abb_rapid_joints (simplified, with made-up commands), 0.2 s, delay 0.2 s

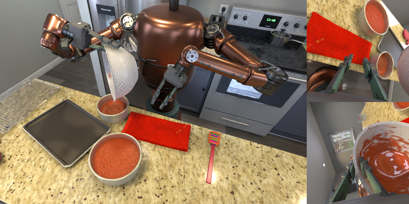R joints 37 56 -3 107 -49 71 43, 461 -142 390, 3 98 -18, 4 -18 -98, 18. L joints 67 59 -49 133 -112 78 93, 447 54 136, 44 -36 -83, 2 -91 41, 37. Torso joints 423. Camera 1029 175 712, -70 -18 -70, -28 96 4
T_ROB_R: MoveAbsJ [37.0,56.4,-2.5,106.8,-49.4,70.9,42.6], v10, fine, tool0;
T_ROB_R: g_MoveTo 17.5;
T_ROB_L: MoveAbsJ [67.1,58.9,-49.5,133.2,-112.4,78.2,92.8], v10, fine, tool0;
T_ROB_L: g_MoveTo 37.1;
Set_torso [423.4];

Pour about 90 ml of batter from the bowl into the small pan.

T_ROB_R: MoveAbsJ [34.5,50.8,-1.4,94.9,-39.2,74.4,41.3], v300, fine, tool0;
T_ROB_R: g_MoveTo 0.5;
T_ROB_L: MoveAbsJ [67.1,58.9,-49.5,133.3,-112.4,78.2,92.9], v10, fine, tool0;
